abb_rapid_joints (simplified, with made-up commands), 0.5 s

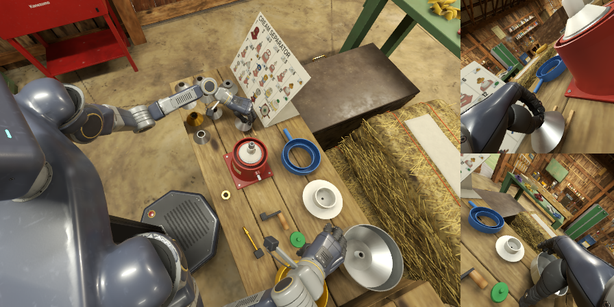R joints 97 40 -60 118 55 -79 -7, 423 -400 215, 25 0 -97, 97 0 25, 96, tips 15 -12 123, 21 106 124, 4 106 125, -13 107 122, -28 104 102. L joints 34 36 -48 70 73 -56 -57, 592 94 62, 20 -30 -93, -53 76 -37, 0, tips 16 -39 124, 23 -54 126, 7 -54 125, -10 -42 57, -22 -41 52. Torso joints 537. Base. Camera 229 -263 864, 23 32 -92, 80 -60 -1
T_ROB_R: MoveAbsJ [97.1,40.5,-59.6,118.4,54.9,-79.2,-7.3], v10, fine, tool0;
T_ROB_R: g_MoveTo 96.0;
T_ROB_R: Set_thumb [15.0,-12.0,123.1];
T_ROB_R: Set_index [21.1,105.6,124.2];
T_ROB_R: Set_middle [4.0,106.3,125.3];
T_ROB_R: Set_ring [-12.5,106.7,121.6];
T_ROB_R: Set_little [-28.1,104.4,102.2];
T_ROB_L: MoveAbsJ [34.3,36.3,-48.4,70.2,72.6,-56.4,-57.1], v10, fine, tool0;
T_ROB_L: g_MoveTo 0.0;
T_ROB_L: Set_thumb [15.5,-39.1,124.1];
T_ROB_L: Set_index [23.4,-54.0,125.7];
T_ROB_L: Set_middle [6.5,-54.0,125.2];
T_ROB_L: Set_ring [-10.0,-41.7,57.4];
T_ROB_L: Set_little [-21.8,-41.3,52.1];
Set_torso [536.5];
Set_base [0.0,0.0,0.0];

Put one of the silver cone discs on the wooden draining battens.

T_ROB_L: MoveAbsJ [32.6,36.6,-47.8,67.3,73.7,-54.6,-59.1], v30, fine, tool0;
T_ROB_L: Set_thumb [15.4,-44.6,122.1];
T_ROB_L: Set_index [22.8,-51.0,124.5];
T_ROB_L: Set_middle [6.3,-51.2,124.0];
T_ROB_L: Set_ring [-10.5,-41.2,58.0];
T_ROB_L: Set_little [-21.1,-40.4,52.7];
